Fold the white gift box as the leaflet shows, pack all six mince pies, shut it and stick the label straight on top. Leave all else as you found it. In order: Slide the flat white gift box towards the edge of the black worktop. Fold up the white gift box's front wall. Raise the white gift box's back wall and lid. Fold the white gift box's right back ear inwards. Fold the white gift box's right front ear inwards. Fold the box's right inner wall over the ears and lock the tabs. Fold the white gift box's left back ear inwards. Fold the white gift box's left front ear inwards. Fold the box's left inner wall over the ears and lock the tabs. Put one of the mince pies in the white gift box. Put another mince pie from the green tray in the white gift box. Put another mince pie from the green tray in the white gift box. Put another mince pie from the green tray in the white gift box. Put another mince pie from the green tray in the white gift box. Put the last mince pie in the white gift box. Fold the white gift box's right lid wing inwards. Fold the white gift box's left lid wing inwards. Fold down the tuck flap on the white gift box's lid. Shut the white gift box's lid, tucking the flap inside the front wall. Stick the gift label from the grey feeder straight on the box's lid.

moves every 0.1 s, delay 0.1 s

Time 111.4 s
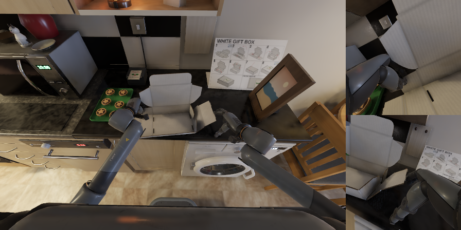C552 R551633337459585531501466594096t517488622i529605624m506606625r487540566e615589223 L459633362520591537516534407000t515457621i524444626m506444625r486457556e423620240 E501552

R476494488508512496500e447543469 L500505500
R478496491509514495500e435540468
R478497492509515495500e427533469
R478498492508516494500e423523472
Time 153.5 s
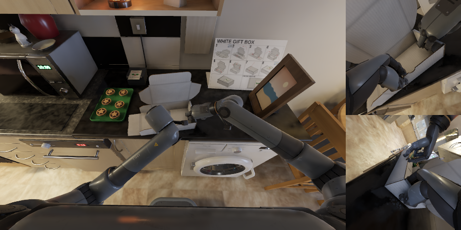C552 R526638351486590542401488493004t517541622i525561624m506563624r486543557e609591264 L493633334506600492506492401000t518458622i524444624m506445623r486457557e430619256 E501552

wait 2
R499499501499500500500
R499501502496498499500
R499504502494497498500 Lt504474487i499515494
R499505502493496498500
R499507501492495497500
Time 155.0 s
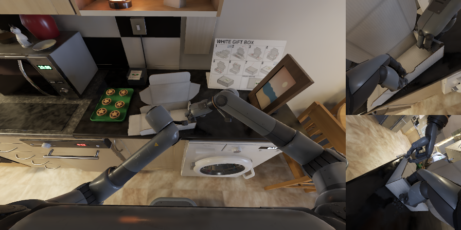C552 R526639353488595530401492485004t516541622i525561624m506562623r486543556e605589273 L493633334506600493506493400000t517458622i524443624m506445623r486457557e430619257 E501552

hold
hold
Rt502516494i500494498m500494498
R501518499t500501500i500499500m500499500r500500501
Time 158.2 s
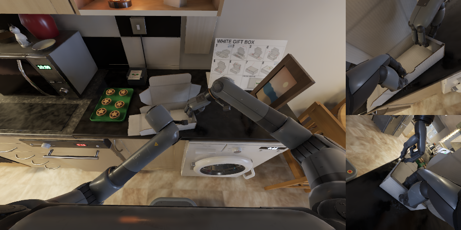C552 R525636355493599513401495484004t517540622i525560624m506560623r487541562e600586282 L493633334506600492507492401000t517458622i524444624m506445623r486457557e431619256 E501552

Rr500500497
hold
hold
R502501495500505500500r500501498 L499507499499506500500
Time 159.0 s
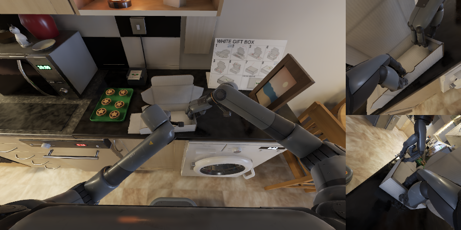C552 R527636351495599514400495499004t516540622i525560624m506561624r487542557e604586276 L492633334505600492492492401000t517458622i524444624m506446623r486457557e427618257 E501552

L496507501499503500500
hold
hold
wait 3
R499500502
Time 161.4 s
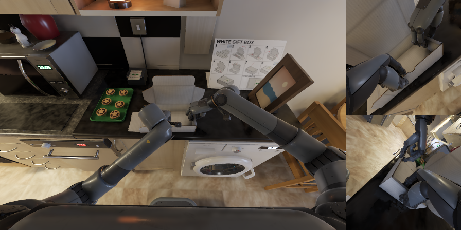C552 R527637350495599516400494503003t516540621i525559624m506560623r487542557e606587274 L491633334504599491488492401000t518459623i524442625m506444624r486457557e425618258 E501552

Lt499502499i500498499m500498499
Li500498499m500498499
Lt499511500i501491500m500491500r500501503
L500498503t499516501i501486500m500486501r500501505
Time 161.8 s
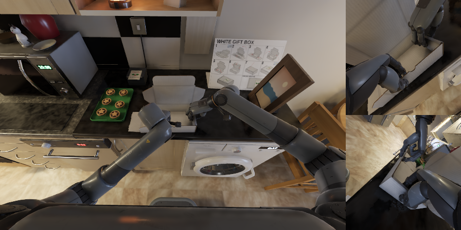C552 R527637350495599516400494503003t516540621i525559624m506560623r487542557e606587274 L491633334504599490488491401004t517461622i525439624m506442623r486458557e426618258 E501552

L500483503500500500500t500515501i501489500r500501505
L498468504501500500500t500509501i500496501r500501505
L491469507505500499500i500500501r500501505
L483477512510499497500
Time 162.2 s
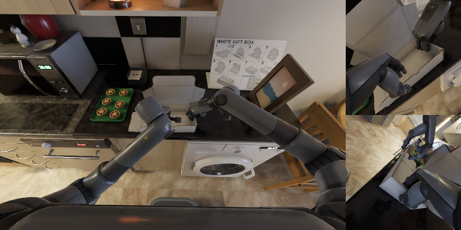C552 R527637350495599516400494503003t516540621i525559624m506560623r487542557e606587274 L490623334505600493488493401033t517477623i526427625m506428624r487459564e427617260 E501552

L476486517514499496500
L472492520517499496500
L470494520518499496500
L471494520519499496500
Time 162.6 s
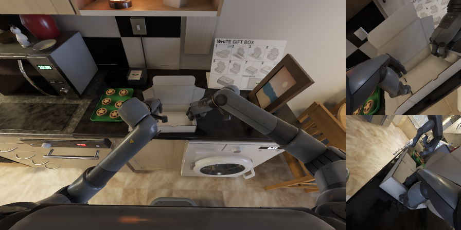C552 R527637350495599516400494503003t516540621i525559624m506560623r487542557e606587274 L480617341510598515490516402034t517478624i526428625m506428624r487460566e419617255 E501552

L471495521519498496500
L471496522518498496500
L475497525516499496500e489496480
L479499527513499497500e493497492
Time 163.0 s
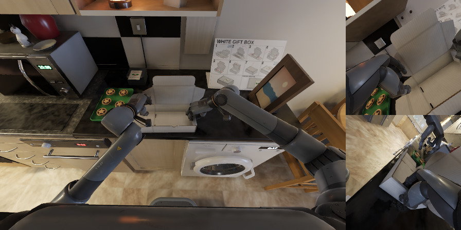C552 R527637350495599516400494503003t516540621i525559624m506560623r487542557e606587274 L467613350515590542493543410034t517478624i526428625m506428624r487460566e411615242 E501552

R501516501 L486500532506501498500
L492501536499504499500
L495502538496506500500m500499501
L496505538495507501500
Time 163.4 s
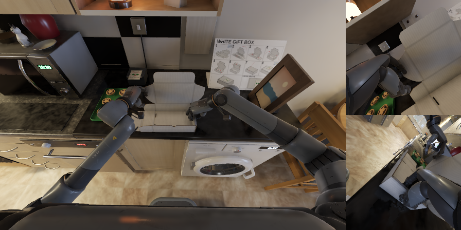C552 R527637350495599516400494503003t516540621i525559624m506560623r487542557e606587274 L462612364519586547491549413033t517478624i526428625m506429624r487460566e407612246 E501552

R501516501 L497507534494506501500
L497508527495505501500
R502516500 L498505514496503500500i500498500
L499501499497501499500t500502500i500496500m500498500
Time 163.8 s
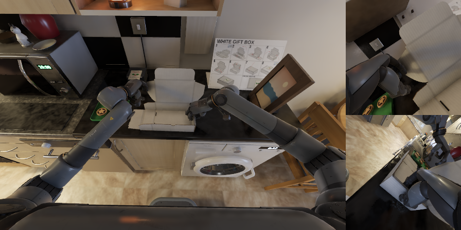C552 R527637350495599516400494503003t516540621i525560624m506560623r487542557e606587274 L461614374521589539483543411033t517478624i526429625m506428625r487460566e403606260 E501552

L497496484494500497500t500508500i501489500m500493500
L494495474490500495500i501488500
L486501476486500495500i501490499
L479509483483501495500i500498500
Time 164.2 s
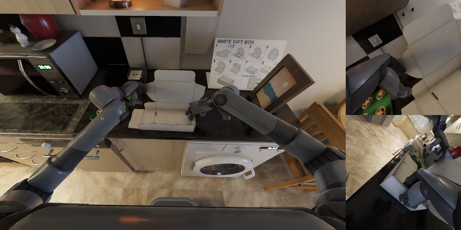C552 R527637350495599516400494503003t516540621i525560624m506560623r487542557e606587274 L459612366527592529485534407049t517485624i527418625m506421625r487460566e399604257 E501552

L480514494482501495500i500503500
R503517499 L484516503481501496500
L490518513480501498500
L496520520480501499500
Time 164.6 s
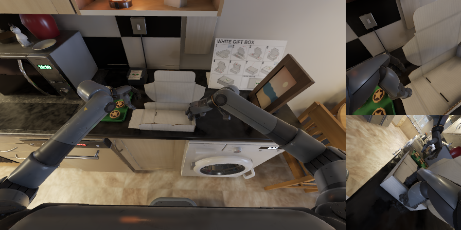C552 R527637350495599516400494503003t516540621i525560624m506560623r487542557e606587274 L451618363533594503485508402050t517486624i527420625m506421625r487460566e393598257 E501552

L501521521481500500500
L505522517482499501500
R503517499 L512524510482499502500
L517524505483500502500
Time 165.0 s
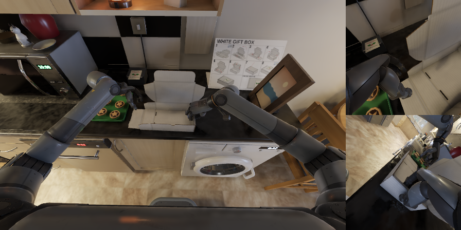C552 R527637350495599516400494503003t516540621i525560624m506560623r487542557e606587274 L452627368534591476485480403050t517486624i527420625m506421625r487460566e397594272 E501552

L514518503488500502500
L512517499492500502500
L506507502496500501500i500497501
hold
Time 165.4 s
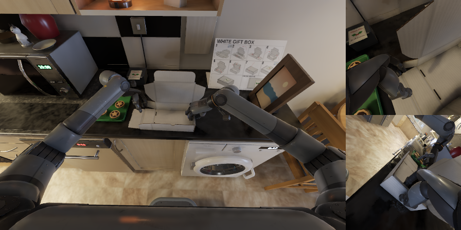C552 R527637350494599516400494503003t516541621i525560624m506560623r487542557e606587274 L457633368532587462486465408049t517486624i526421625m506421625r487460566e403593280 E501552

Li500498500
hold
hold
hold
L501502503
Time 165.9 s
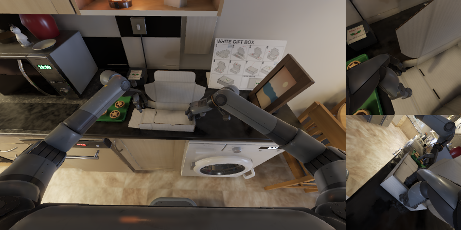C552 R527637350495599516400494503003t516541621i525560624m506560623r487542557e606587274 L457633368532586461485464408050t517486624i527420625m506421625r487460566e403593281 E501552

L501502502
hold
hold
L501502503
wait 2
Li500500499
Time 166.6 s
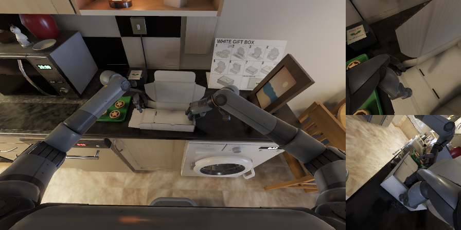C552 R527637350495599516400494503003t516541621i525560624m506560623r487542557e606587274 L457633368532587461485464408050t517486624i527420625m506421625r487460566e404593281 E501552

R503518499
R503519499
R503520499 Li500500501
R503521499
hold
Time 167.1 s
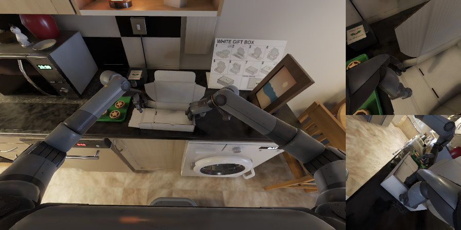C552 R527637351494598516400494503003t516541621i525560624m506560623r487542557e606588274 L457633368532587461485464408049t517486624i527420625m506421625r487460566e404593281 E501552

hold
hold
R503519499 Li500499500
R503520499
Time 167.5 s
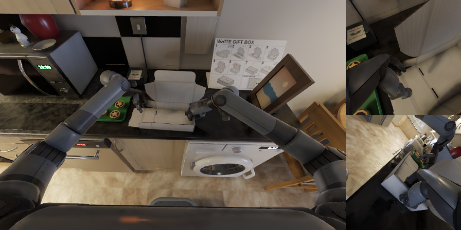C552 R527638350494598516400494503003t516541621i525560624m506560623r487542557e606588274 L457633368532587461485464408049t517486624i526421625m506421625r487460566e404593281 E501552

L494500506500502500500
R504520499 L482498513500506500500
R504521499 L481498520500506500500
L492501524500504500500
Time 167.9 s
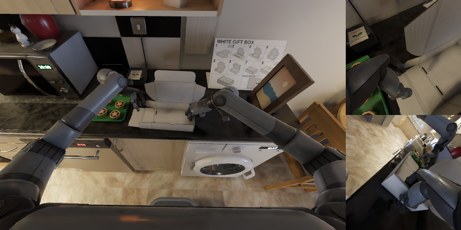C552 R527638351494598516400494503003t516541621i525561624m506560623r487542557e606588274 L452632371530587460480465409049t517486624i527420625m506421625r487460566e403592283 E501552

L509503516
R504519499 L523504498
R504520499 L524504480503500500500
L517503468507500499500
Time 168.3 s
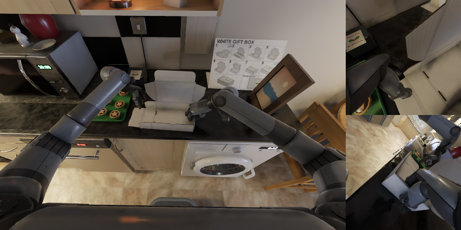C552 R526639350494598517400494503003t516541621i525561624m506560623r487542556e606588273 L457633372529587460478465409050t517486624i527420625m506421625r487460566e406591286 E501552

L514502466511500497500i500501500
L519503471515500496500
R504521499 L526505480517500495500i500503500
L531506490517501495500
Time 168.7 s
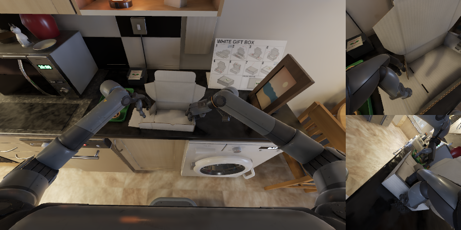C552 R527639351494598517400494503003t516541621i525561624m506560623r487542556e606588274 L464633359532592478477485404050t517486624i527419625m506421625r487460566e400598271 E501552

L531507500518501495500i500502499
L528509508518500495500
L524509513517500495500
L519509516515500496500
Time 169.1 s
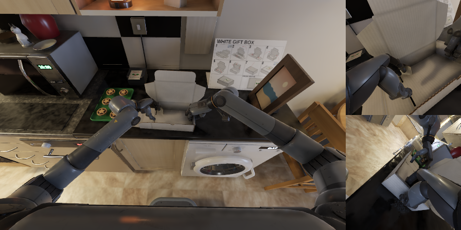C552 R527639351494598517400494503003t516541621i525561624m506560623r487542556e606588274 L477636359539592503477513404048t517486624i526422624m506421625r487460566e403606260 E501552

L510507513510500497500i500499501
L500504504i500499501m500498500
L487501496t500505500i501494500m500492499
L474497488t500510500i501489500m500485499
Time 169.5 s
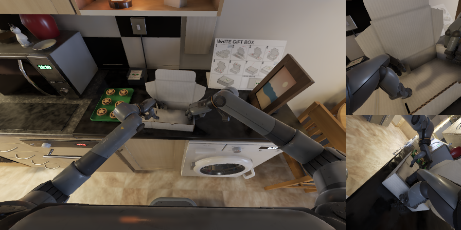C552 R527639351494598517400494503003t516541621i525561624m506560622r487542556e606588274 L479637362542589515477526406049t517486624i527421625m506421625r487460566e407610257 E501552

L467489486t500511500i501489500m500483499e469482481
L467477490m500493500
L475467493m500500501
L490463494
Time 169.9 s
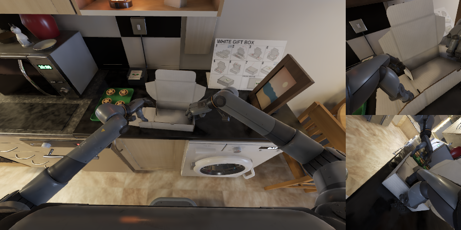C552 R527639351494598517400494503003t516541621i525561624m506560622r487542556e606588274 L465629356542589515478526406073t516497624i528409625m506406624r487460566e396604249 E501552

L499471496m500502500
L502487500
hold
hold
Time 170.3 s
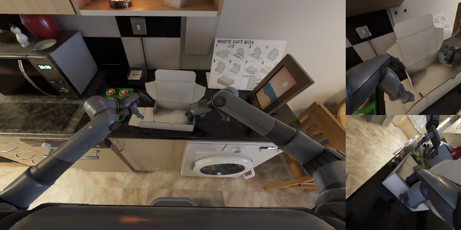C552 R527639351494598517400494503003t516541621i525561624m506560622r487542556e606588274 L464619353542590515477526406073t516498624i528409625m506409624r487460566e391599249 E501552

hold
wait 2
L498503484505505502500
L496506466510510504500
R504521498 L498518471511510503500
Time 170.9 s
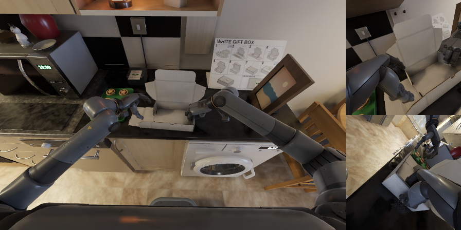C552 R526639350494598517400494503003t516541621i525561624m506560622r487542556e606588273 L463619350541590516474528408073t516498624i528409625m506409624r487460566e389598245 E501552

L502528490510508501500
L504527509508507500500
L505519522506508499500
L509509531504510498500
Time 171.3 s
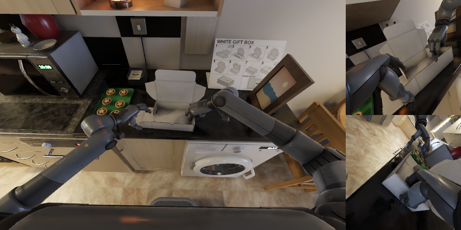C552 R527639351494598517400494503003t516541621i525561624m506560622r487542556e606588274 L463627343541588525462542418073t516498624i528409625m506409624r487460566e387596236 E501552

L515502535503513498500
L525499532500515500500
L533500524497516502500t501498500
L538502511494517504500
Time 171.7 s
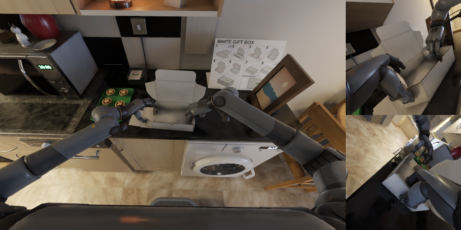C552 R527639351495598517400494503003t516541621i525561624m506560622r487542556e606588274 L471629355547586521448546428075t516500623i528409625m506409624r487460566e384586258 E501552

L539503499493516506500t501496500
L536505487492516508500
L529506481492515508500
L518504486495510505500t501498501
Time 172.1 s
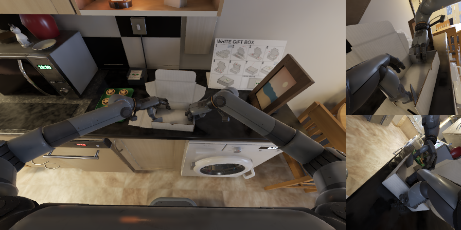C552 R527639351494598517400494503003t516541621i525561624m506560622r487542556e606588274 L486630354542591501428535440073t516498623i528409625m506409624r487460566e389580276 E501552

L506503496
L490500510503496498500
L477498521508492495500t502500500
L477497521508492495500
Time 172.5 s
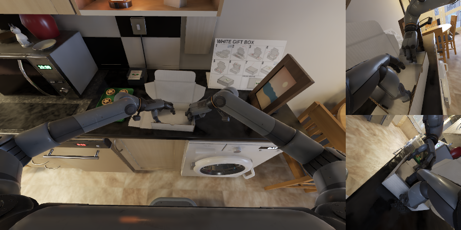C552 R526639351494598517400494503003t516541621i525561624m506560623r487542556e606588274 L489630351539592497423531445071t517496624i528409625m506409624r487460566e389579278 E501552

L483499516506494496500t500502500
L492501511503497498500
hold
hold
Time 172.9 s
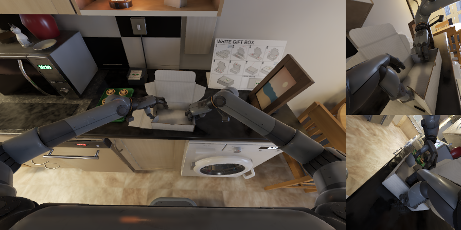C552 R527639351494598517400494503003t516541621i525561624m506560622r487542556e606588274 L481629357544589509430541442072t517498624i528409625m506409624r487460566e387579273 E501552

L501502503
L498500502i500502500m500503500
L484489497500499500500t500494500i499508500m500509500
L469479491501498499500t500490500i499511500m500512500
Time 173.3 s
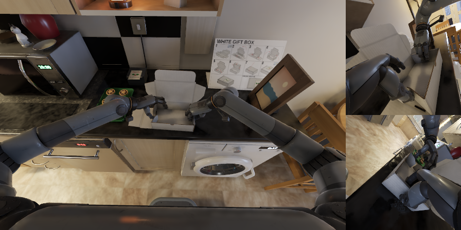C552 R527639351494598517400494503003t516541621i525561624m506560622r487542556e606588274 L480628356545589509430541442071t517498624i528410625m506410624r487460566e386579273 E501552

R504522498497500502500 L463485485505496497500t500490500i499510500m500505500
R505522498497500507500 L463497483509493496500t500492500i500504500m500505500
R506522498497501511500 L466506483511491496500t500498500i500503500
R506522498498501514500 L470510485512491495500t500498500i500501500
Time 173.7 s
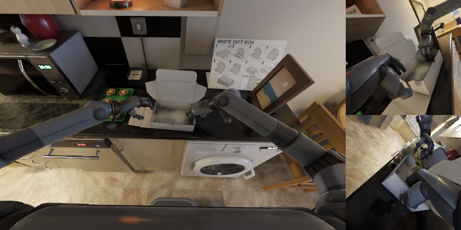C552 R527639351487597518401486502003t516541621i525560624m506560623r486542557e606589272 L464622349547585522437550441050t517487624i527420625m506420624r487460566e377570259 E501552

R506522498498500515500 L471511485512491495500i500502500
R504522498497500514500 L469511484512491495500t500493499i500505499m500504499r500500498e514545435
R502521498497500512500 L467513485512491495500t500499500i500500499m500500501r500500501e528553433
R499521499 L466516488511491495500i500499500m500499500r500500501
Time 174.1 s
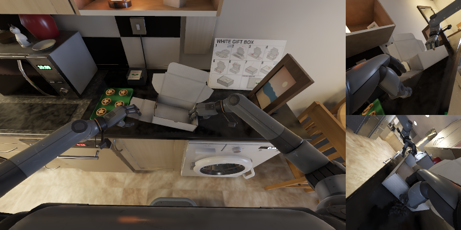C552 R528639351466592519407464502003t516541621i525561624m506560623r487542557e606593266 L450625342548576544449565444043t517483624i526424624m506423624r487460565e377579235 E501552

L472519495509492496500t500502500
L485523508
L498521521
L507514529
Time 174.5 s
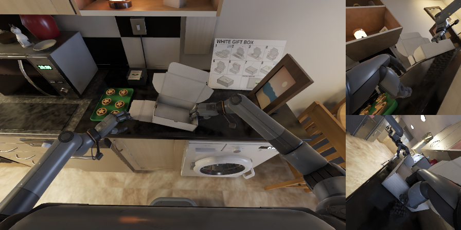C552 R528639351463591520408462502003t516541621i525560624m506560623r486543558e606594266 L441633342547568556457573447047t517485624i526422625m506421624r487460567e392598218 E501552

R498520499496500498500 L512505531500499500500
R497520499496500491500 L513498530
R496520499495500485500 L511493525e490493525
R496520499494500481500 L506490518
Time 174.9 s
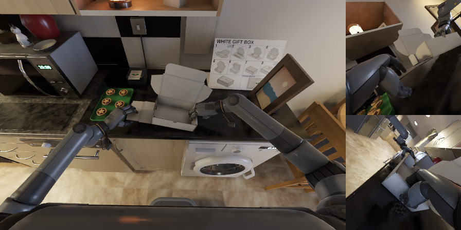C552 R528639351471594520405470502003t516541621i525561624m506560623r486543557e606593266 L446633353547568557457574448047t517485624i526422625m506421624r487460567e393602229 E501552

R496520499495500482500 L504488511499500501500
R498521499495500485500 L507486506498501501500
R500521499496500490500 L513482504498501501500
R501521499496500494500 L521476503497502502500e467446530
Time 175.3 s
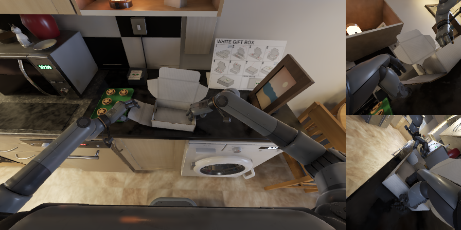C552 R527639351493598517400492503003t516541621i525561624m506560622r487542556e607588273 L449627356547569555456572447047t517485624i526422625m506421624r487460567e387595236 E501552

L528474503496503503500e464422547
L525480503496502503500e478419551
R502520499497500499500 L522485503496501504500t500499500
L524488502495502504500
